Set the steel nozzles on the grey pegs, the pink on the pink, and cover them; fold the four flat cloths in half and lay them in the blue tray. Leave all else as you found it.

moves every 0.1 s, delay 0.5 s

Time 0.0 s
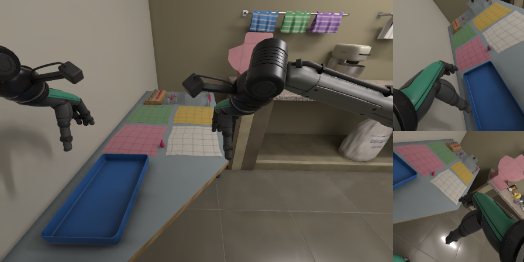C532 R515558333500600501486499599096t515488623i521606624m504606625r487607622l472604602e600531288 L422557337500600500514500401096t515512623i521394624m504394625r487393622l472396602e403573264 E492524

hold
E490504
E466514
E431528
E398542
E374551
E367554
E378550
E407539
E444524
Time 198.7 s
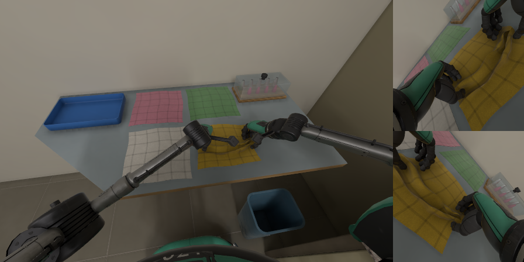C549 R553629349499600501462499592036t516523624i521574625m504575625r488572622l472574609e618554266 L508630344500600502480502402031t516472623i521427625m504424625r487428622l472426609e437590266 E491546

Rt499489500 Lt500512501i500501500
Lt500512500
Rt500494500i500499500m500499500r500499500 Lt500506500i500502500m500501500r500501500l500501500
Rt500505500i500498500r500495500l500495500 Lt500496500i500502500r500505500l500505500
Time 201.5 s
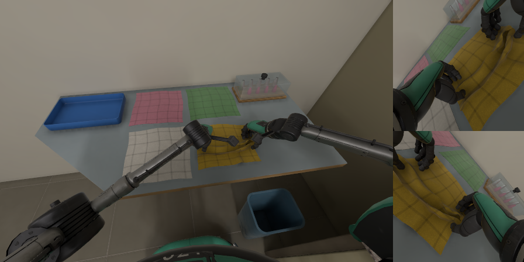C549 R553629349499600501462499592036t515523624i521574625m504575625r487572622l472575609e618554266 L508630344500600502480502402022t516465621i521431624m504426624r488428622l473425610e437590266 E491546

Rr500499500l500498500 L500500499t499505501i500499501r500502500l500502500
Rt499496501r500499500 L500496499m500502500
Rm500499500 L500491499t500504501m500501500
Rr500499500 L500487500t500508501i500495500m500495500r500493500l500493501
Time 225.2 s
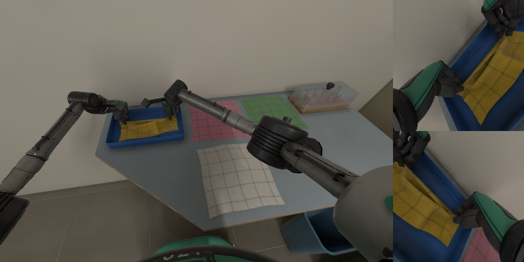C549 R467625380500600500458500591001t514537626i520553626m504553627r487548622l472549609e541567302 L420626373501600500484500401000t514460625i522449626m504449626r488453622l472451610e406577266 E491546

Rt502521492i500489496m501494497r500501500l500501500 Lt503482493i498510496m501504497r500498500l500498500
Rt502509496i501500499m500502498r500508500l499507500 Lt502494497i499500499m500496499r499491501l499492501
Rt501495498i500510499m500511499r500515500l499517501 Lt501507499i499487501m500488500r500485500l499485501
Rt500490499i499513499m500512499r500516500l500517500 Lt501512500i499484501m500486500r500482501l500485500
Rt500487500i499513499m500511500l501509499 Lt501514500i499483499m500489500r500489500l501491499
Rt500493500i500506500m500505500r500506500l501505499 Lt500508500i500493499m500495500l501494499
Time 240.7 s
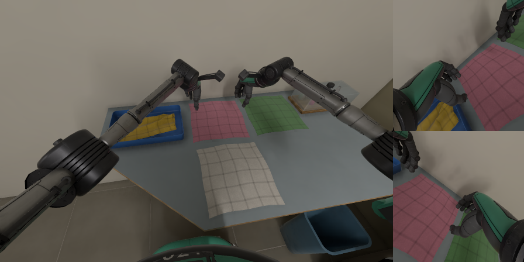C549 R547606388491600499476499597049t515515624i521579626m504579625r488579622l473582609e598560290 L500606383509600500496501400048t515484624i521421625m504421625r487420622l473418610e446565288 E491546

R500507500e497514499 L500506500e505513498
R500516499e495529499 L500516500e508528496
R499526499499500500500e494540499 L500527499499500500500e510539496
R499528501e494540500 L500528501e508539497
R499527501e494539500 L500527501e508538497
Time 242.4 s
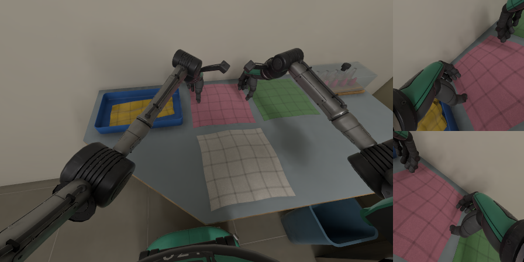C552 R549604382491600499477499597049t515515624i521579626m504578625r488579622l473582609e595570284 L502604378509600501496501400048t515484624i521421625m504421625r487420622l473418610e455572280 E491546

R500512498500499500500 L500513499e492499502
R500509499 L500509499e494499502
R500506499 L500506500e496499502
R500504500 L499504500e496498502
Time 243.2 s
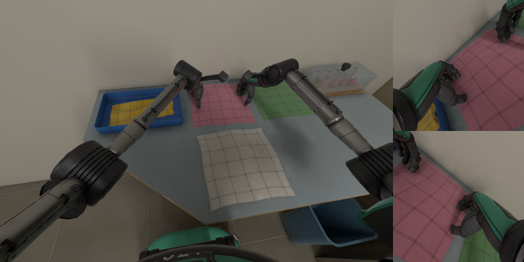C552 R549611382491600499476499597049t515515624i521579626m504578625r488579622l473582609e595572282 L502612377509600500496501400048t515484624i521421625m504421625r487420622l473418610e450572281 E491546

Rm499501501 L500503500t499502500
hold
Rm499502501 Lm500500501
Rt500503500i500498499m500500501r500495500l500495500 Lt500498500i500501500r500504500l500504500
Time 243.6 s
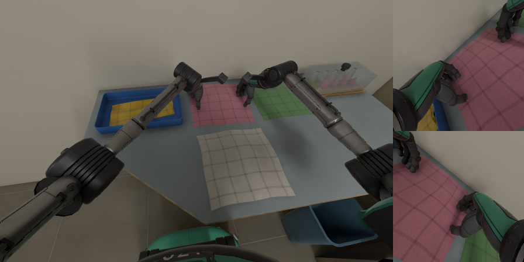C552 R549612382491600499476499597049t515515624i521579626m504578625r488579622l473582609e595572282 L502613377509600501496501400048t515484624i521421625m504421625r487420622l473418610e449571282 E491546

R501503501t501510499i500495499m500498500r500494500l500493500 L500503501t500491499i500504500m500502500r500506500l500506500
R501502502t501517498i500492499m500496500 L499503502t501484497i500508499m500504499e497496504
R501502503t501517497i500492499m500495499r500497500l500497500 L499502502t501482497i500509499m500505499r500503500l500503500e496494505
R501502503t501513497i500492499m500494499r500496500l500497500 L499502502t501487498i500508499m500506500r500503500l500503500e497494505
R501502502t500508498i500493499m500494499r500495500l500495500 L499501502t500492499i500506500m500506500r500504500l500504500e498494504
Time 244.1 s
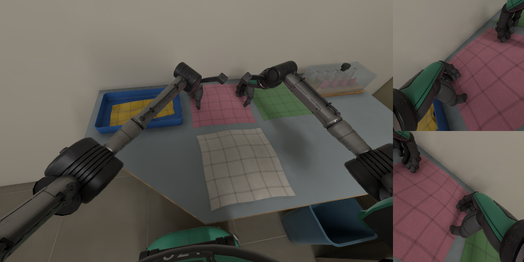C552 R549612382491600499476498597049t515514624i521579626m504578625r488579622l473582609e594572282 L502613377509600501496501400048t515484624i521421625m504421625r487421622l473419610e449571282 E491546

R501501501t500505499i500495500m500494500r500495500l500495500 L499502502t499511503i500498501m500500501r500502500l500501500e498494504
R501501501t500504500i500496500r500496500l500496500 L499502502m500503501e499495503
R501501502t500504500i500497500m500495500r500496500l500496500 Lt499503501i500499500m500500501r500503500l500503500e499495503
R501501503i500497500m500495500r500496500l500496500 L498502502t499503501m500500501r500502500l500502500
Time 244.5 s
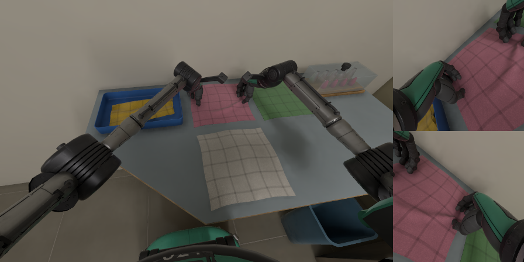C552 R549612383491600499476499597023t516533621i521569624m504573624r488572622l473574609e594572282 L502613378509600501496501400024t516466622i521431624m504425624r487427622l472425610e447569283 E491546

Rt500504500i500496500m500494500r500496500l500496500 L498502502t499500500i500503500m500504500r500503500l500504500e498495504
R501501502r500497500l500497500 L499502503e498494504
R501501502t500504499i500496499m500495499r500497500l500497500 L498502503t500498500i500503500m499504500r500503500l500504500e499494504
R501501503m500495499r500496500l500496500 L498502502i500503500m499504500e499495503
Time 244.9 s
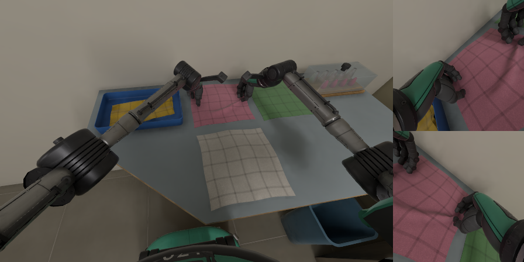C552 R549612384491600499476499597013t516538621i521563624m504569624r488567622l472569609e593572283 L502613379509600501496501400030t515473624i521430625m504428625r487429622l472427610e447567284 E491546

R501501503t500503499i500497499m500495499 L498502502500499501500t500495500i500503500m500504500r500504500l500503500e499495503
R500501503 L499502503t499495500i500503501m500504501e500495503
R500501503t500503499i500498500m500498500r500499500l500499500 L498502503t499494499i500503500m500504500r500504500l500504500e500495503
R500500503i500498500r500499500l500499500 L498503503t499498499i500504500m500505500e500495502
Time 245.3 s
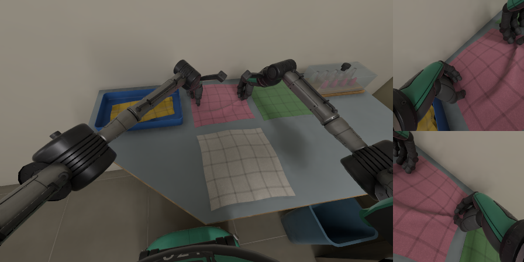C552 R549612384491600499475499597005t516542621i521559624m505565624r488562622l472564609e593572284 L502613380509600501496501400028t515475624i521433625m504431625r487433622l472431610e446564286 E491546

R500500503t500503499m500498500 L498503503i500505500m500505500r500505500l500506500e499495502
R500500502t500503499i500497499r500499500l500498500 L499502502i500505500m500504500r500505500l500506500e500495502
R500500502t500504499i500496499 L498502502i500505500m500505500r500505500l500506500e500496502
R500500503m500499500r500499500l500498500 L498502502499500500500i500505500r500505500l501506500e500496502
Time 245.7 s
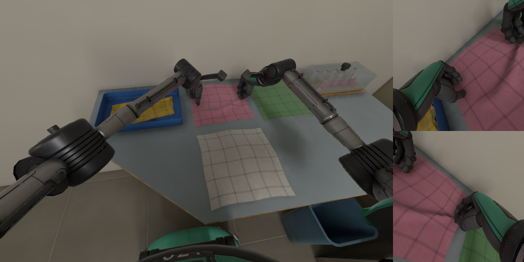C552 R549612385491600499476499597000t516544620i521556623m505560623r488558622l472561609e592572285 L501613381509600501496501400022t515473625i521437626m504434625r487437622l472434610e446562287 E491546

R500500503 L498502502i500505500m500505500r500505500l501506500e500496502
R500500503t501504499i499496499r499499500 Li500506499m500504500r500505500l500506499e500495502
Rm499500501l500499500 L498502501i500506499m500504500r500506500l500505499
Ri499495499r500499500 Li500505499m500505500r500505500
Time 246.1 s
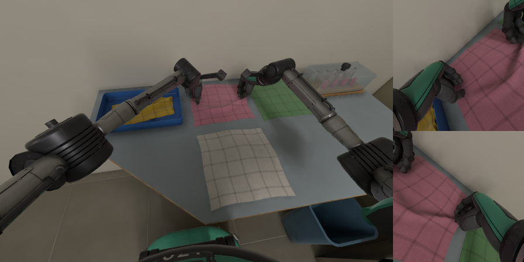C552 R549613386491600499476499597000t516545620i521556623m505557623r488556621l472559609e591571285 L501613382509600501496501400016t515472624i521443625m504440625r487443622l472442610e446559288 E491546

Rt501505499m500499501r500499500l500499500
Rt499492504i501502501m500502502r500498500l501498500 Lt501495500i500500499m499500500
Rt499495504i501499501m500499502r500496500l501495500 Lt501488498i500503499m500502498
Rt499497503i501498501m500498502r500496500l500495500 Lt500497501i500499501m500501500
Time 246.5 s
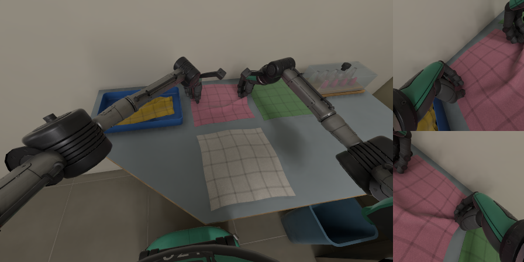C552 R549613387491600499476499597000t516546620i521556624m505556623r487555621l472557609e591571286 L501613382509600501496501400011t515472624i521449625m505444625r487449622l472449609e446558289 E491546

Rt500502501i500497500m500497501r500495500l500495500 Lt500496500i500501500m500500501
Rt500505500i500495500m500496500r500496500l500496500 Lt500496501i500501500
Ri500495500m500495500 Lt500494500m500499500
Rt500505500i500494500m500499500 Lt500494500
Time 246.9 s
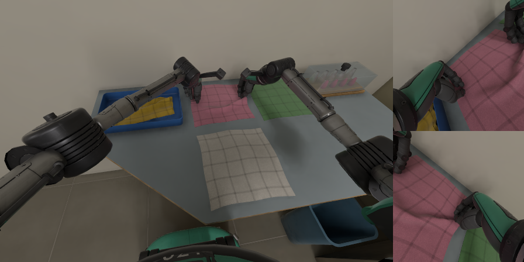C552 R549612388491600499476499597000t515542623i521556625m504555624r487554621l472556609e590571286 L501613383509600501496501400005t515469624i521453624m504445625r487453622l472451609e446557289 E491546

Ri499496499m500499499 Lt500493500
R500503499t501511496i499492497m500495498 Lt500492499
Rt502519493i498489496m500493498 Lt500491499
R500501500t503521492i498487495m501493498 L500502501t500493498m500501500
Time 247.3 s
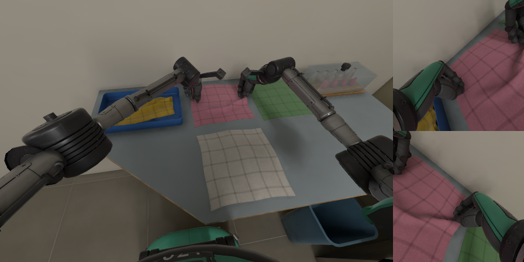C552 R549612388491600499476499597000t515543625i522553626m504553626r487548621l472549609e591571286 L501613383509600501496501400000t515463625i521452625m504445625r487453622l472451609e446557289 E491546

R500498500 L500499501t501486495i499507497m500503499
R500494500t503518493i499488495m501496498r500501501l500501500 L500495501t501485494m500502499r500499500l500499501e496495503
R500490500t502498500i501505501m499511502r498515504l495515503 L500490501t500504501i500491503m499488503r498484504l495487503e494491504
R500487500t501465503i502535503m499532504r496542504l496536501 L500487500t500536503i503463503m499469504r497460505l495462501e494490504
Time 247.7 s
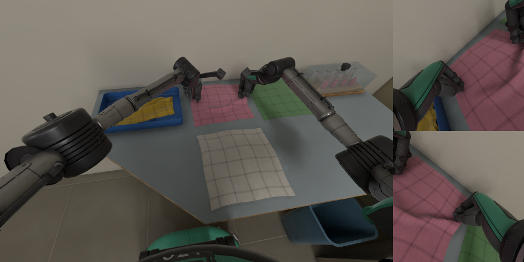C552 R549612388491600499476499597000t514544625i522552626m504551625r487547621l472548609e591571286 L501613383509600500496501400000t515461626i521451625m504445625r487453622l472451609e446557289 E491546

R500488499t500446499i501548499m500551500r500549501l500546495 L500487498t500552499i503449499m500457502r498448500l499453494e495491502
R500490498t501450497m500539498r502539496l502534493 L500490497t501545496i499461497m500462497r502464497l504464491e495493502
R500493498i499522495r503520496 L500493497i497477495r503483496l503483494
R500496497499500500500m500509498r502509497l502510495 L501496496r502491497l503491496
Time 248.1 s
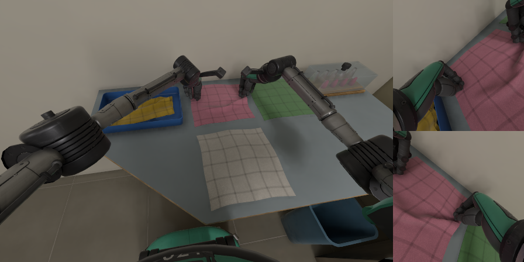C553 R549610387491600499476499597000t514546625i520554626m504553626r487551623l471553610e591570286 L501611382509600500496501400000t514457625i521448626m504443626r487449623l471447610e445555289 E491546

R500498496 L501498496499500500500m500497499r501494498
R500498495r500502499 L501499494
R500499494499500499500l501501499 L500500493
R500500493 L500500493499500500500
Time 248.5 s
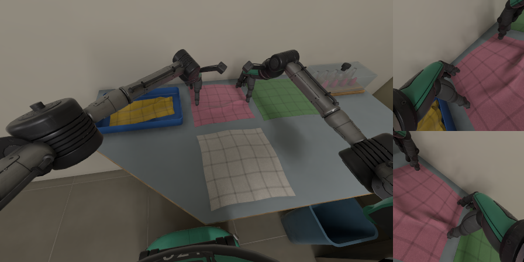C552 R549606387491600499476499597089t515494625i521597627m504600627r486601624l470597606e591570286 L501607382509600500496501400093t515507625i523400626m504399627r486400624l470401605e443553290 E491546

R500501493499500500500 L501501493
R500501493499500500500 L501501493
R500501494 L501501493499500500500
R500501494499500500500 L501501493
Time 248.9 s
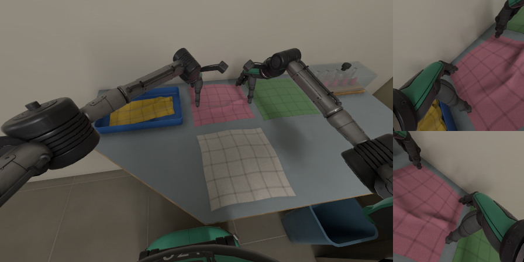C552 R550605385492600498476500597096t515488623i521603625m504606626r487607621l472604602e593569286 L501606380509600500496500400096t515512623i521394624m504394625r488393622l472395602e441553290 E491546

R500501494 L501502493499500500500
R500502494499500500500 L501502494
R500502495 L501502495
R500502496 L500503495499500500500
